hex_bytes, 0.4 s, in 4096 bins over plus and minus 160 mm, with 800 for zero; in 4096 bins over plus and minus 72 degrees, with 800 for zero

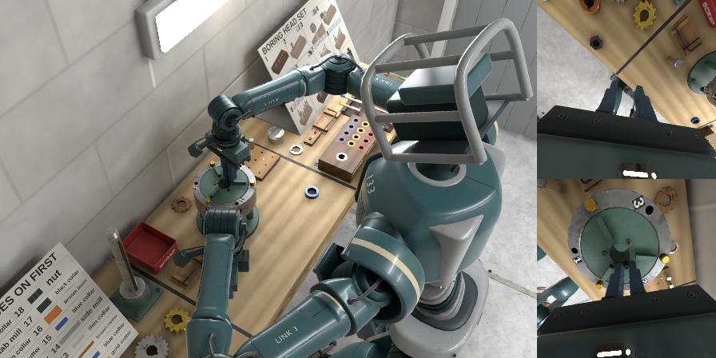R -103 1059 931, 0 100 0, -71 0 70, 11. L -87 1020 589, 0 100 0, 0 0 100, 30. Base. Camera 1219, 0 76 65, 100 0 0

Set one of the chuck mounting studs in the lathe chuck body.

8018017C1800800800CE6800800800800800800BAD800800800
